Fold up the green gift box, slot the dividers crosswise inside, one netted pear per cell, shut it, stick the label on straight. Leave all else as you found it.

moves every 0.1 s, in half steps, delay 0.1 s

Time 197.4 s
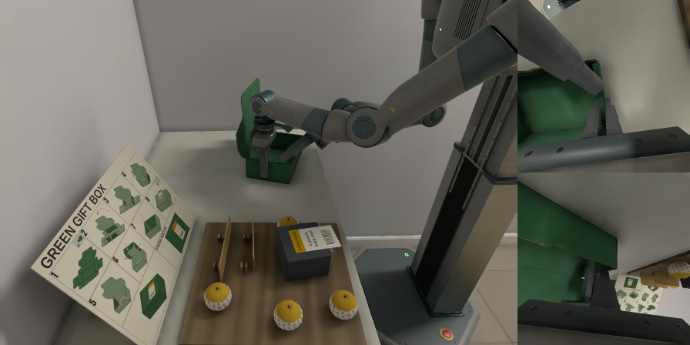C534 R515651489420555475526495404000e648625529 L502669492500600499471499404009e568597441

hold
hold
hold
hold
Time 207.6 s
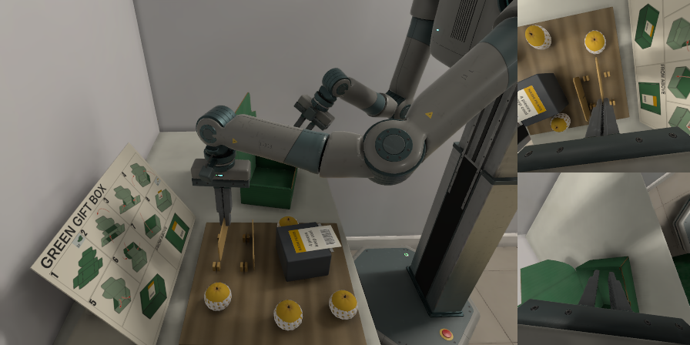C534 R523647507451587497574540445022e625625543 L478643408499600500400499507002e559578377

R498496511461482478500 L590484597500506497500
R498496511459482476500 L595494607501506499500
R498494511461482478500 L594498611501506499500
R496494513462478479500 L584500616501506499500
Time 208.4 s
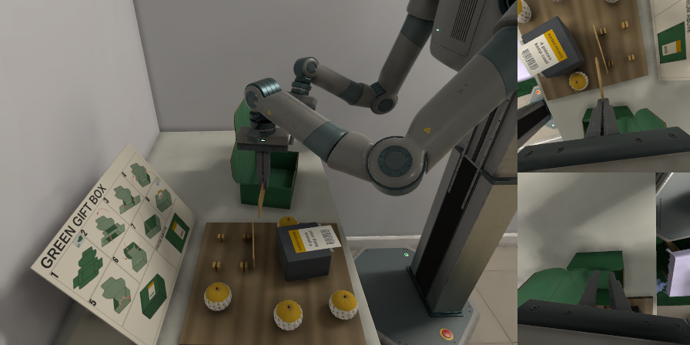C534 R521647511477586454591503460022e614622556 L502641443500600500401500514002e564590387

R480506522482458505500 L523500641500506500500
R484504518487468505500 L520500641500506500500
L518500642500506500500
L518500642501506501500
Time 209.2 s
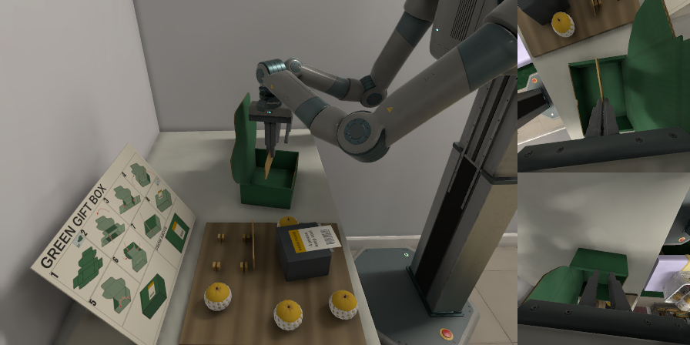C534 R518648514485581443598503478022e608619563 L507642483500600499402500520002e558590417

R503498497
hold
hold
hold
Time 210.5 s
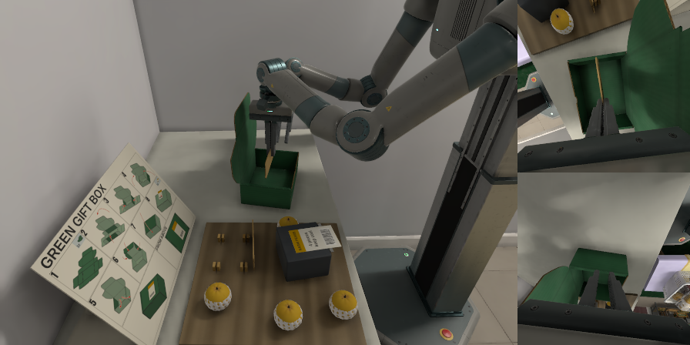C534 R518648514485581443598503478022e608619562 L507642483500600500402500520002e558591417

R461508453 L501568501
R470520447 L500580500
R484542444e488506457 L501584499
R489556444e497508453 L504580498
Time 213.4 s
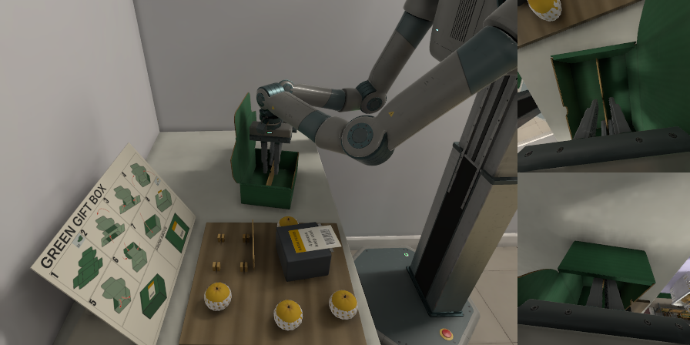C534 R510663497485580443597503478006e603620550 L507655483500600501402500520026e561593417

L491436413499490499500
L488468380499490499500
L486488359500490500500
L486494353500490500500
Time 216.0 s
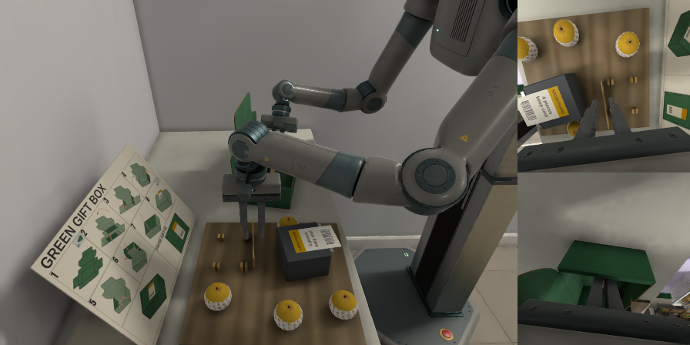C534 R510662497485581443597503478006e603620550 L494651400500600500400500497026e572585365

L503520503
L502544504
L503564506
L503566506
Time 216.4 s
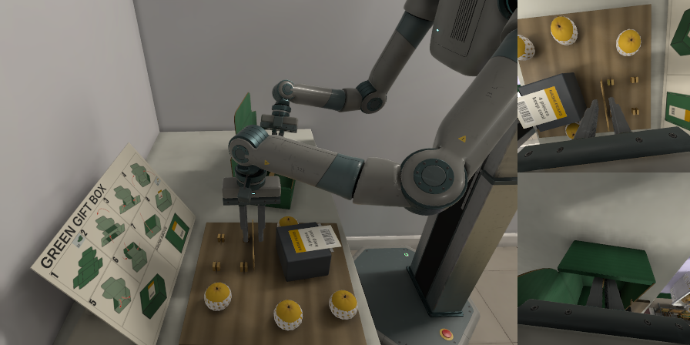C534 R510662497485581443597503478006e603620550 L494656400500600500400500497026e572587367

L502548504
L503526503
hold
hold
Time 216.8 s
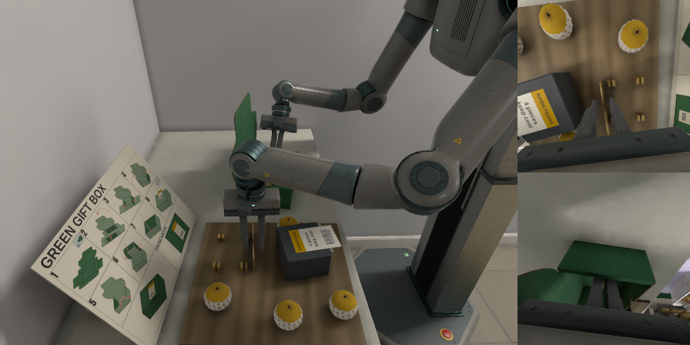C534 R510662497485581443597503478006e603620550 L494663400500600500400500497026e573589369

hold
L501498501500500500494
hold
L501498501500500500494
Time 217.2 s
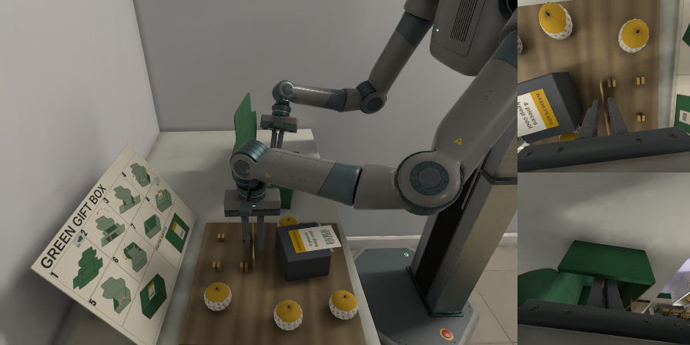C534 R510662497485581443597503478006e603620550 L494663401500600500400500497020e573589369

hold
L503496500500500500495
hold
L503496500500500500497
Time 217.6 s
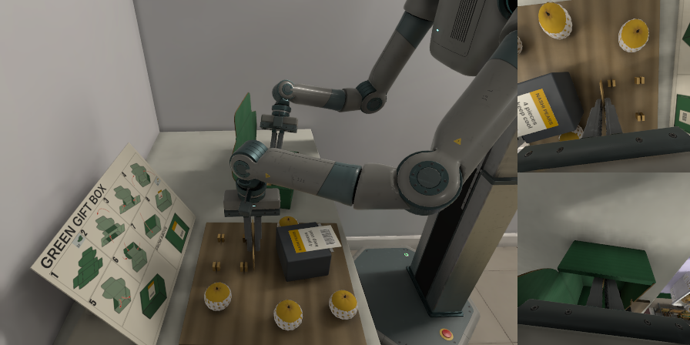C534 R510662497485581443597503478006e603620550 L494663400500600500400500497008e573589369

hold
L501498501500500500497
hold
hold
L501498501500500500504
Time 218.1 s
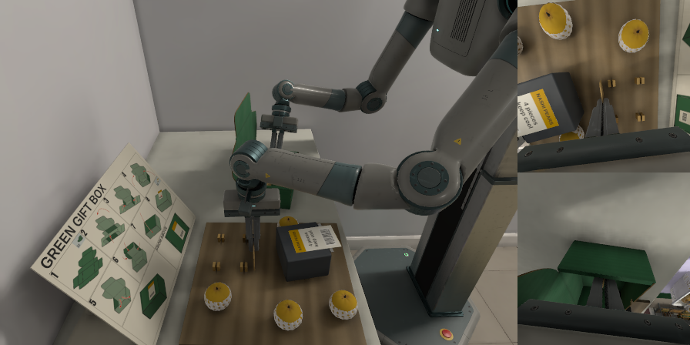C534 R510662497485581443597503478006e603620550 L494663400500600500400500497001e573589369

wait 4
L501460501
L501422501500498500500
L502386504499486501500
L506378514500472500500
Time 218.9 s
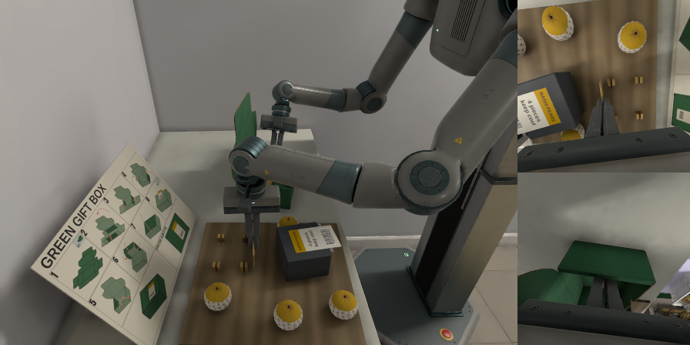C534 R510663497485581443597503478006e603620550 L493656401500600500400500497001e572586366

L513402548500456500500
L522438585501448499500
L529472619500442497500
L532490639499438499500e482536584
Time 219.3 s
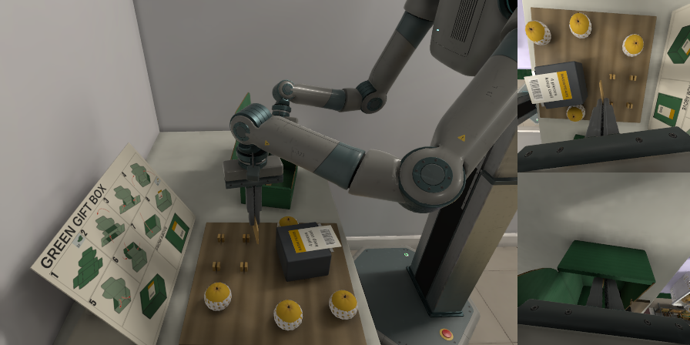C534 R510662497485581443597503478006e603620550 L495642408500600501403500474001e570587370

L533496647499438499500e476522576
L534498649500438500500e470510571
L536498647500438500500e467500568
L537500649500436500500e466498572
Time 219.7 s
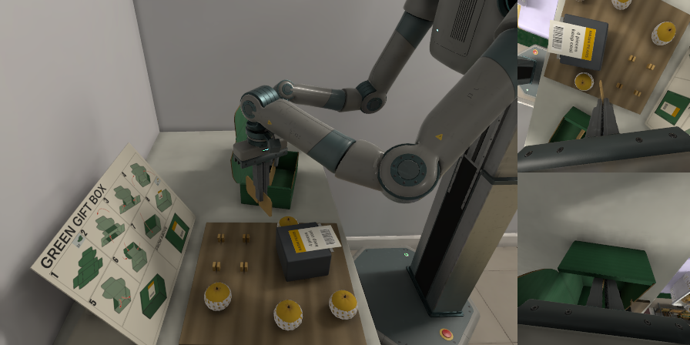C534 R510663497485581443597503478006e603620550 L500641431500600500418500443001e566590382

L536500647500436500500e466498578
L534500649501436501500e465496582
L534500649503438500500e473504595
L536500647503438500500e476502600
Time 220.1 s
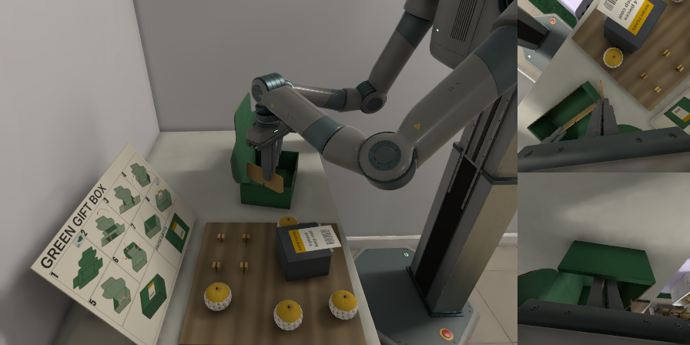C534 R510663497485581443597503478006e603620550 L505642452500600499439499421001e562590391

L536498647501438499500e479502608
L532498639500440500500e487504611
L525498602500456500500e495504585
hold
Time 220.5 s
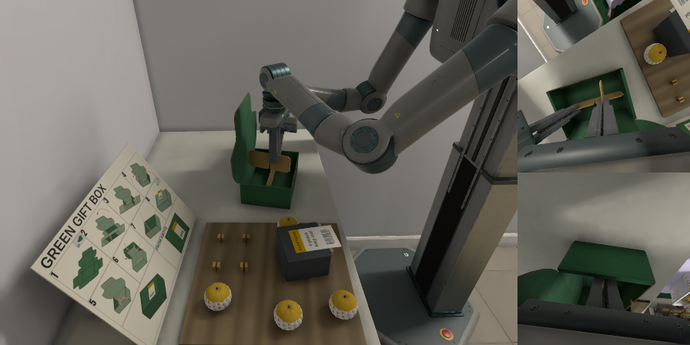C534 R510663497485580443597503478006e603620550 L511642478500600500472500404001e559591412

L508498521
hold
hold
hold
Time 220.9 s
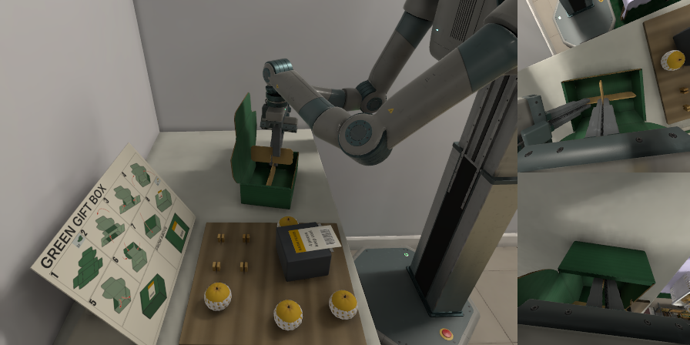C534 R510662497485580443597503478006e603620550 L512642483500600500479500402001e559591414

hold
hold
L503500497
hold
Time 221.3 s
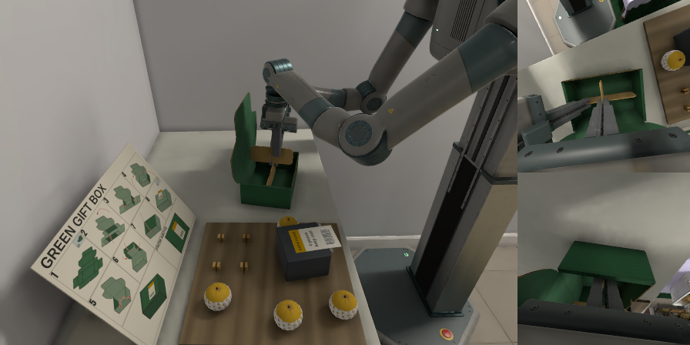C534 R510663497485580443597503478006e603620550 L512642483500600500479500402001e559591414

hold
L500514494500498500500
L498530490
L498544490
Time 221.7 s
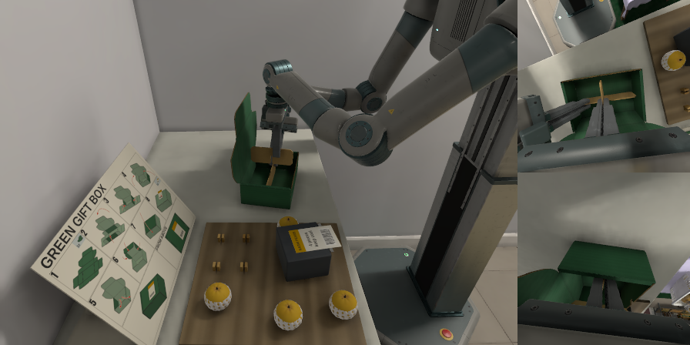C534 R510663497485580443597503478006e603620550 L512644482500600500480500402001e560592414

L498548493501498501500
L500550497
L501552499
L504556498
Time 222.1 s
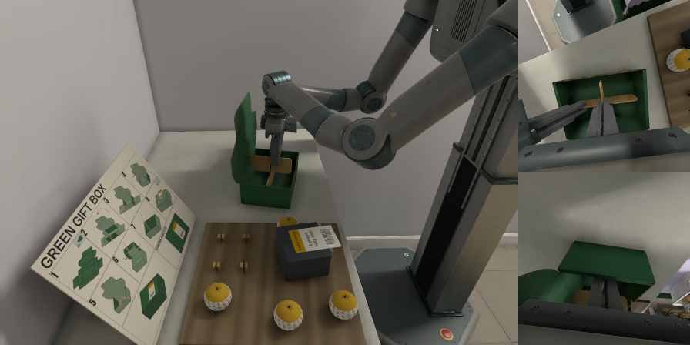C534 R510663497485580443597503478006e603620550 L511652481500600500480500402001e562594413

L503560500
L503562500
L503562500
L503548500
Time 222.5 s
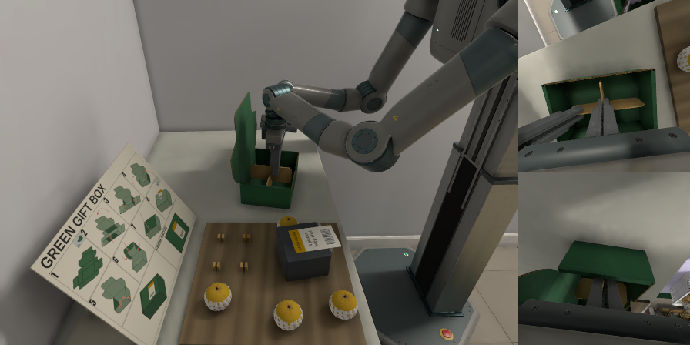C534 R510662497485580443597503478006e603620550 L511662481500600500481500402001e564597415

L503530497
L501514499
hold
hold
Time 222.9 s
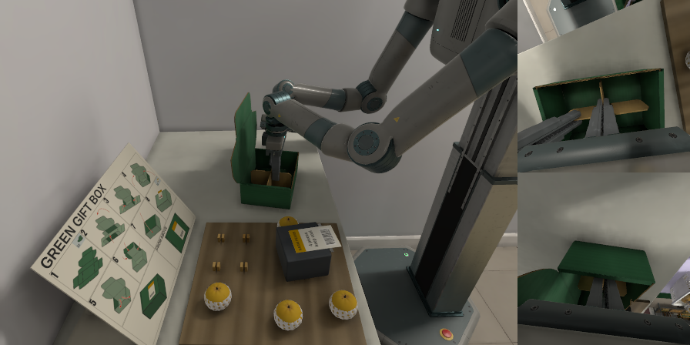C534 R510662497485580443597503478006e603620550 L511665481500600501480500402001e565597415

hold
L501498499
hold
hold
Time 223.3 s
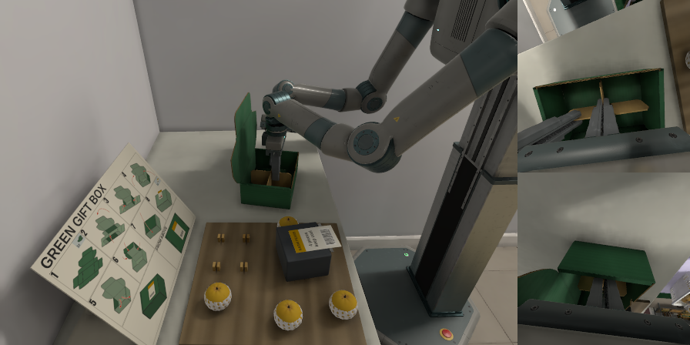C534 R510663497485580443597503478006e603620550 L511665481500600500480501402001e565597415

hold
R503496500500500500516 L501498499500500500518
hold
hold
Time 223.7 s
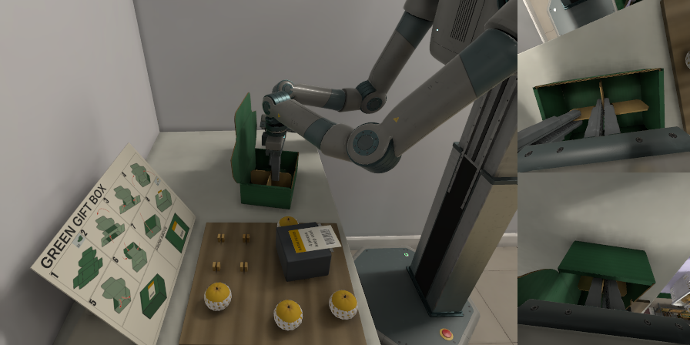C534 R510662497485580443597503478022e603620550 L511665481500600500480500402019e565597415

hold
R505484510 L501482499
R508450535503500500500 L501442499
R515420557503504500500 L503404494500500503500
R521414566503510497500 L499382486
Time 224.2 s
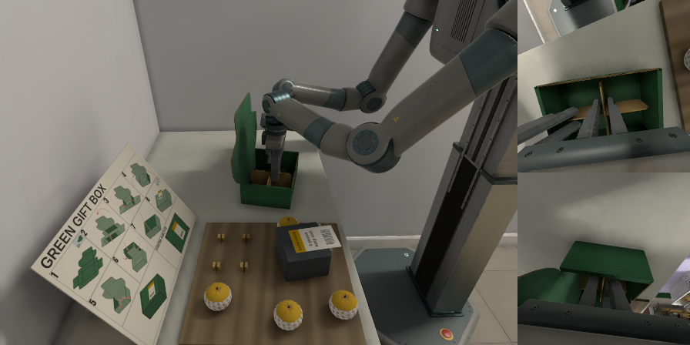C534 R510659500485581443597503477022e603619554 L511661481500600501480501402019e564596414

R525432558500522494500 L497394462500500503500
R529458543500534492500e535510500 L487426426500500503500
R531480528498542490500e549516480 L480460389500500503540
R531490520500548489500 L475484362502500504540
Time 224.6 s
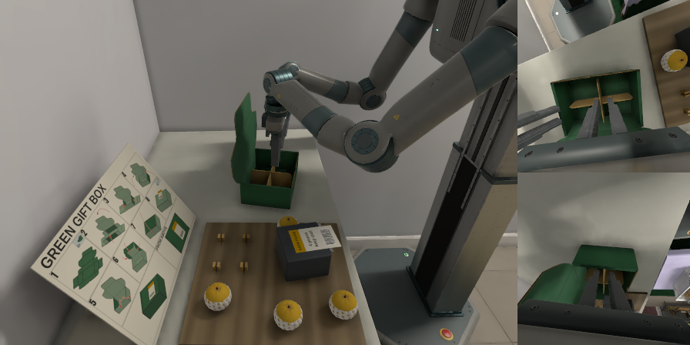C534 R513649509481581445595501468022e607620557 L510646477498600501480500402019e562594409

R532496519498550487500 L473494352502500504539
R531498520498552487500 L473498352
R531498523498552487500 L471498354500500506500
R531498523500552489500 L469498354
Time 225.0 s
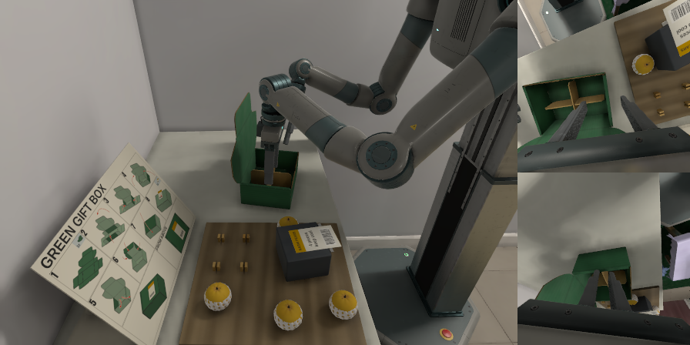C534 R519648513471583452581494441022e618623551 L505645452496600502480501402080e565592387

R532498524500552489500e549512450 L466500354500500506500e521472400
R532498521500552489500e546512444 L462500356
R532498524500552489500e542508443 L456502356500500506500
R532498524498552487500 L450502359
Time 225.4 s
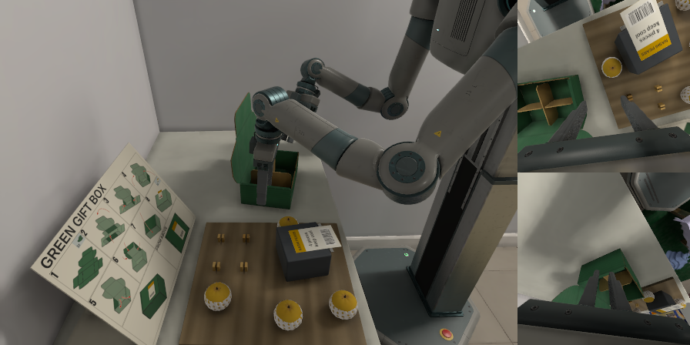C534 R523648516464584461560489421022e627625543 L499645429493600502480501402080e569587372

R532498524498552487500 L446504361500500506500
R534500526498552487500 L445502362
R534500526500552489500 L445504362500500506500
R535500527500552489500 L446502361
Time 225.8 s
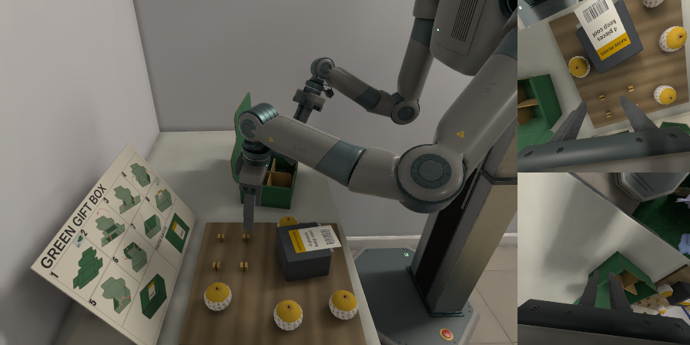C534 R528648520460587471534484407022e633626534 L491646407491600502480501402080e571582363

R535498527500552489500 L446504361500500506500
R536498525500552489500 L445504362500498506500
R536498525498552487500 L444510364499498507500
R536500525499552486500e514496467 L445522365499498507500
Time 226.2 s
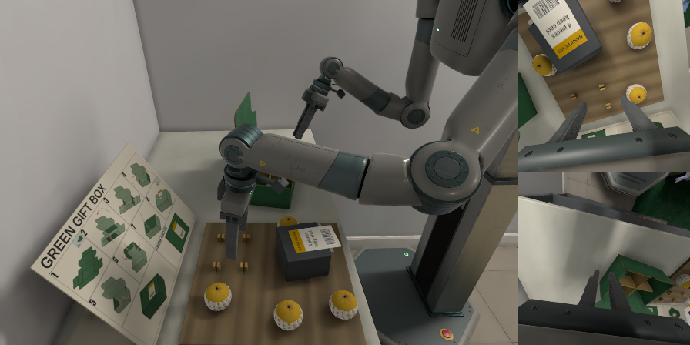C534 R534647524458589482505483402022e638625524 L481647384489599503480501402080e570577358

R532500524500546489500e511498480 L454528384
R522500518500530492500e507500493 L470520423499500504500
R513498509500516497500e503500494
hold
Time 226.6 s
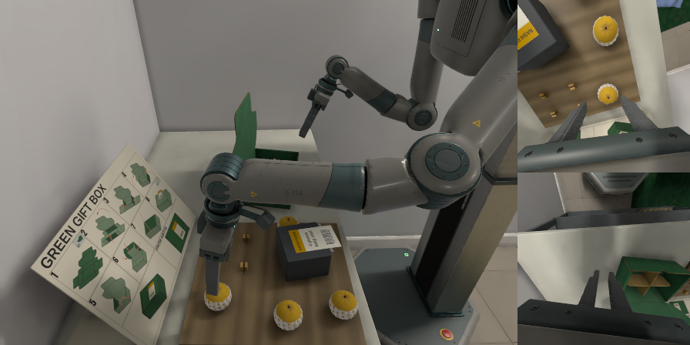C534 R538648527461591491481483403022e639625522 L474651367487599504480501402080e568574358

hold
R501500501500500500500
R501500501
hold
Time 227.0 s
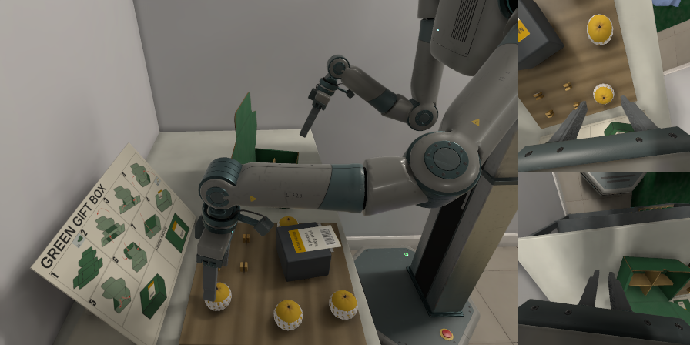C534 R538648527461592492480483404022e640625522 L474651366486599503480500402080e568574358

hold
R500500506 L502496504
hold
L502496504
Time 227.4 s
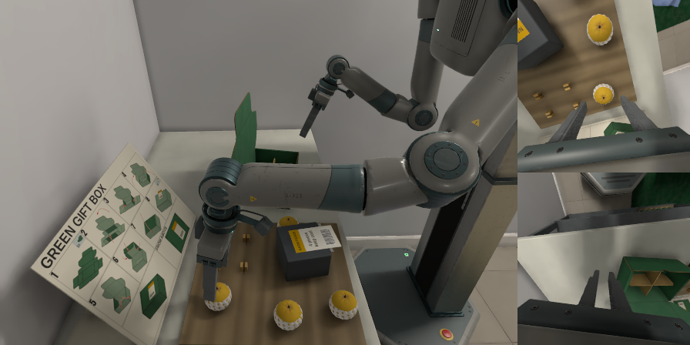C534 R538648527461592492480483404022e639625522 L474651366486599503480500402080e568574358

hold
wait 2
L503520503500500500497
L503542503500500500496
L503560503
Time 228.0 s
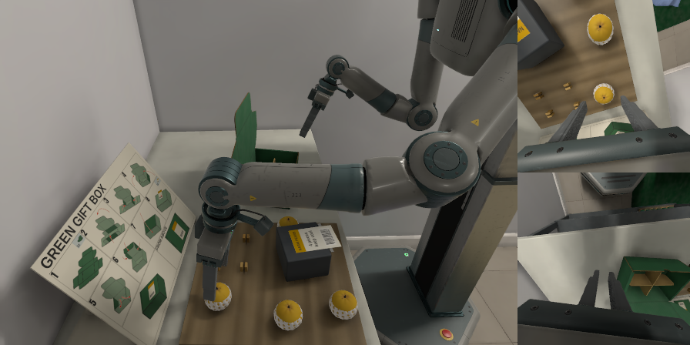C534 R538648528461592492480483404022e639625522 L474652366486599503480500402076e567575359

L501564501500500500497
L501560501
L503552503500500500497
L504534501
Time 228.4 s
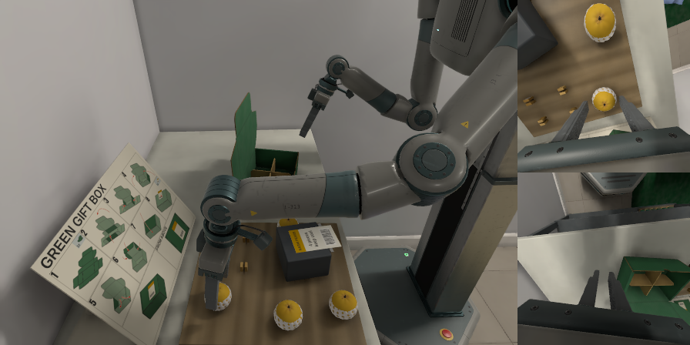C534 R538648528461592492480483404022e639625522 L474663366487599503480501402070e566578364

hold
hold
hold
hold
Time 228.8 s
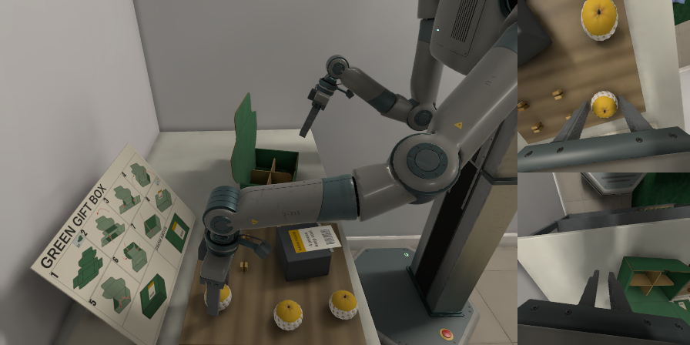C534 R538648528461592492480483404022e639625522 L474666366487599503480501402070e566578365

L501496501499500501497
L501496501500500500496
hold
L503496503500500500497
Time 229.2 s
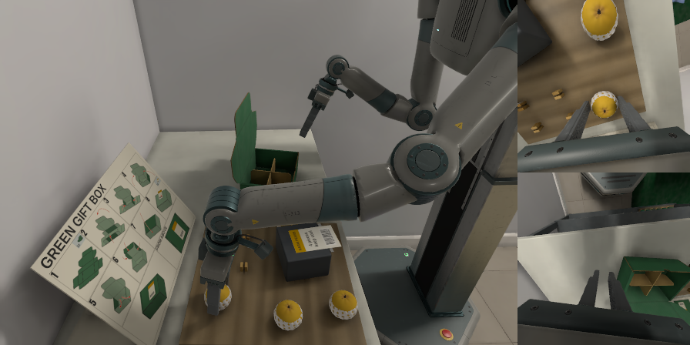C534 R538648528461592492480483404022e639625522 L474666366487599503480500402066e566578365

hold
L503496503499500501497
hold
L501498501500500500497
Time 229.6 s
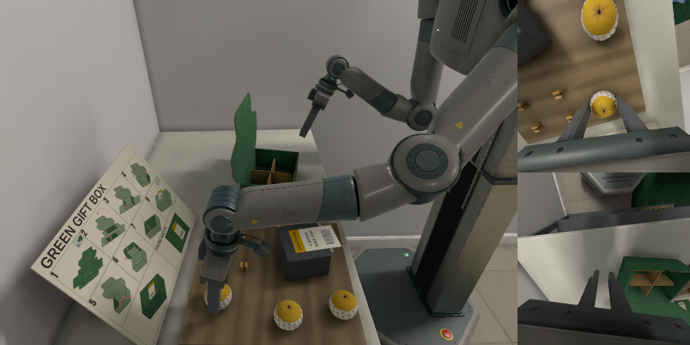C534 R538648528461592492480483404022e639625522 L474666366486599503480500402060e566579365

hold
hold
L503498503500500500497
hold
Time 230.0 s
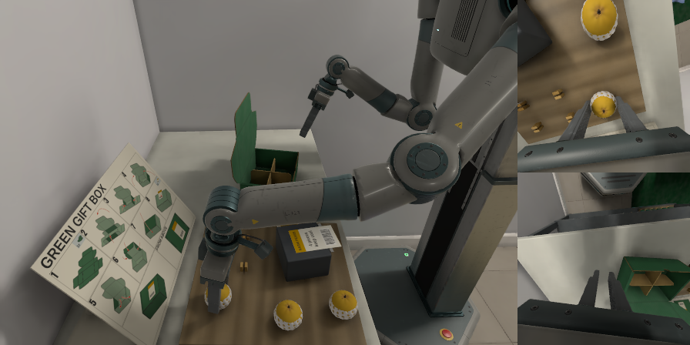C534 R538648528461592492480483404022e639625522 L474666366487599503480500402057e566578365

hold
hold
L503460503
L501422501
L500384500
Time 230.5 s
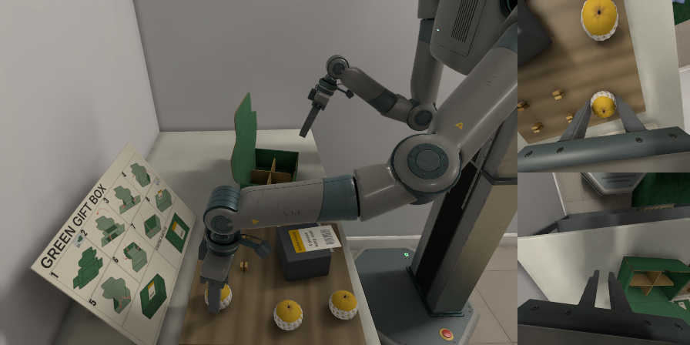C534 R538648528461592492480483404022e639625522 L474664367487599503480500402056e567578363

L505372507e505460453
L515390533e508470461
L530418565
L542454599
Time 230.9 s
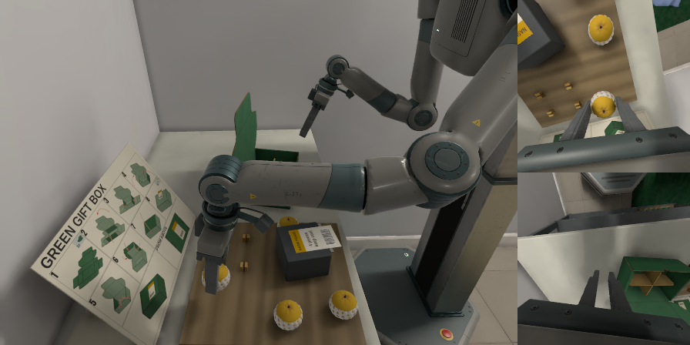C534 R538648527461592492480483404022e639625522 L475646368486599503480500402056e569573356

L552478621
L555490635
L558496641
L558496641
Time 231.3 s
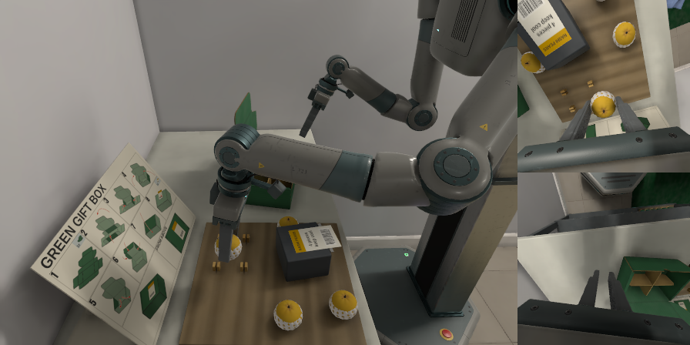C534 R538648528461592492480483404022e639625522 L482642387486599503480500402056e572578357

L561498640
L560496642
L559498639
L557496642
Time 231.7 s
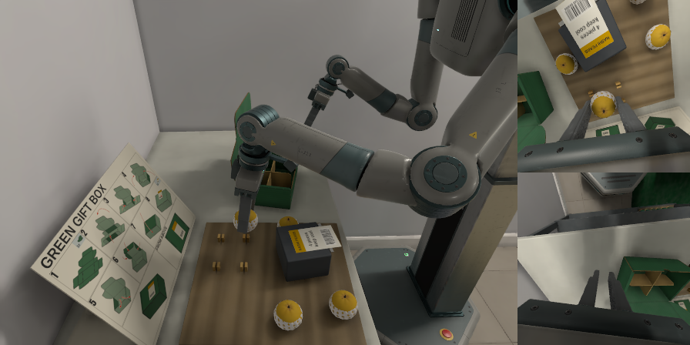C534 R538648528461592492480483404022e639625522 L490642406486599503480500402056e572583361

L552498641
L544498644
L534498646
L522498648e463518596
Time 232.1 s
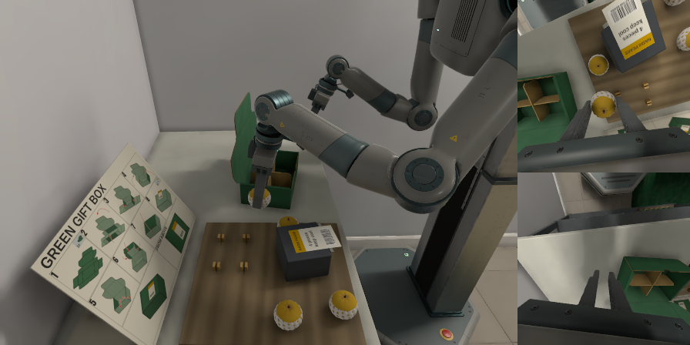C534 R538648528461592492480483404022e639625522 L498642428486599503480500402056e571589371

L510496648
L505498648
L503498650
L502498651
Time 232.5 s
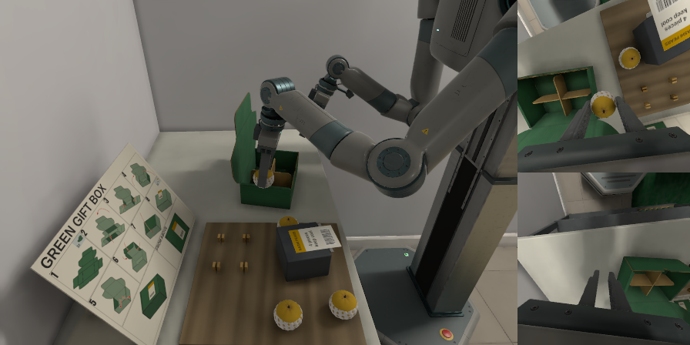C534 R538648528461592492480483404022e639625522 L501643455487599503480500402056e564592392

L500498650
L500498650
L500500647
L500506639
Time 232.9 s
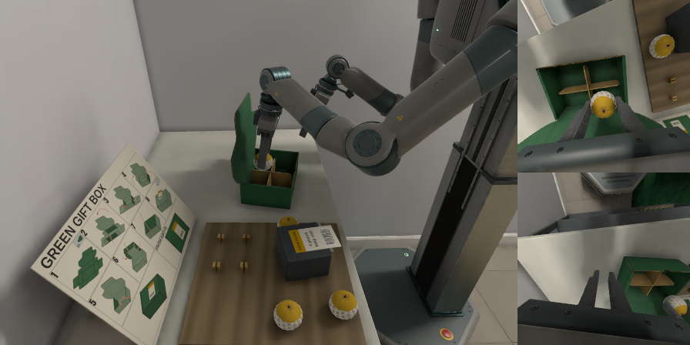C534 R538648528461592492480483404022e639625522 L500643479487599503480500402056e559591412

L502520622
L503548585
L503576547
L501596517e518514525
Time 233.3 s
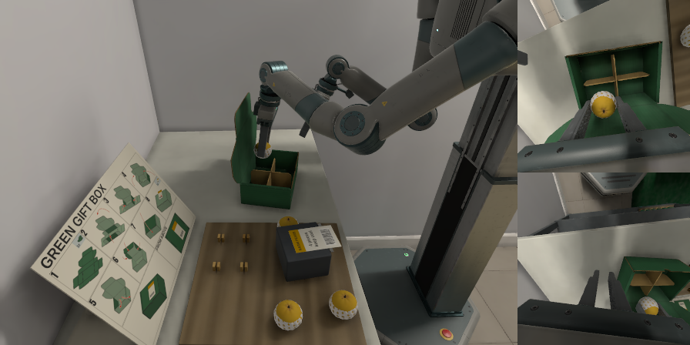C534 R538648528461592492480483404022e639625522 L500648497487599503480500402056e559591427

L503602503
L503592497
L503576497
L503550500
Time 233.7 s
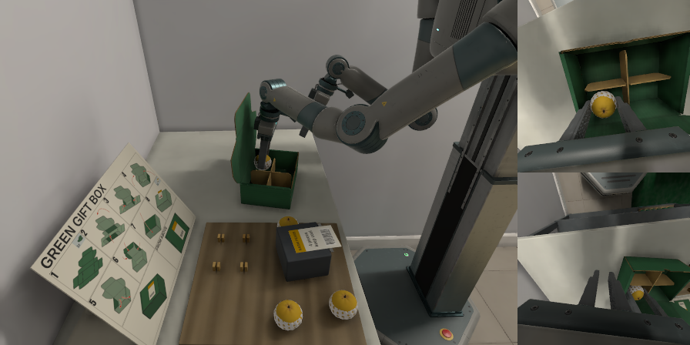C534 R538648528461592492480483404022e640625522 L500664498487599503480500402056e562593430

hold
L501506499
hold
hold
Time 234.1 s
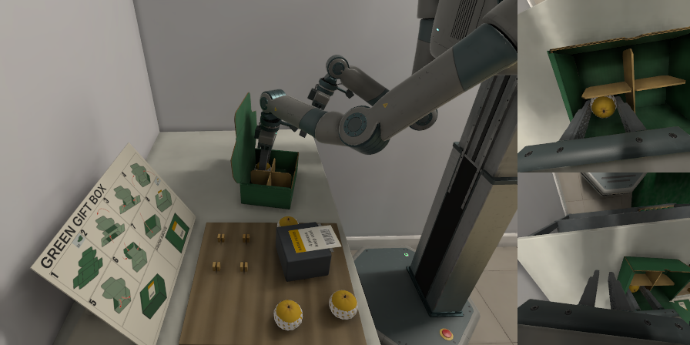C534 R538648528461592492480483404022e640625522 L500668498487599503480500402056e563594431

hold
hold
L501498496
hold
hold
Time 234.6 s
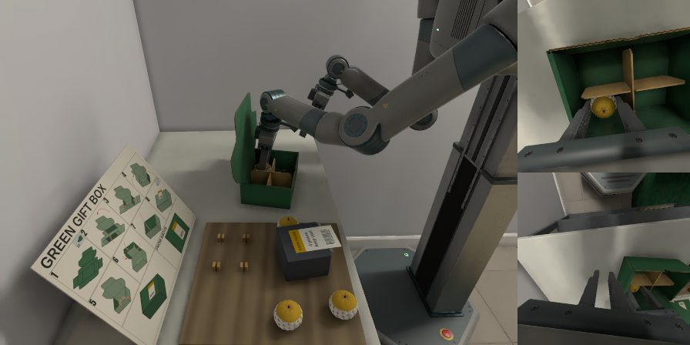C534 R538648528461592492480483404022e640625522 L500668498486599503480500402056e563594430

hold
hold
L503498497500500500509
hold
hold
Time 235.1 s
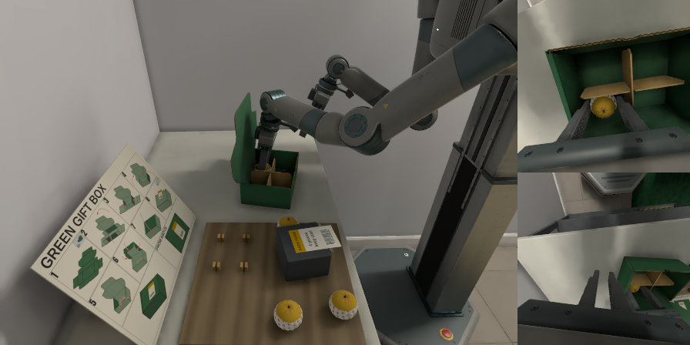C534 R538648528461592492480483404022e640625522 L500668498486599503480500402065e563594430

hold
L503472500
L503428500
L500388497
